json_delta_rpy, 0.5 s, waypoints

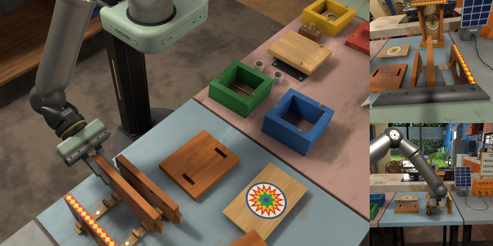R 418 -505 131, 88 -3 -47, -4 -100 -1, 16. Camera 816 -710 831, -42 47 -78, 75 67 0

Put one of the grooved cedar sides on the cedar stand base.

{"arm": {"position": {"x": 69.9, "y": 81.5, "z": 97.5}, "rotation": {"roll": 4.9, "pitch": 31.2, "yaw": 2.6}, "grip": 0.00}}
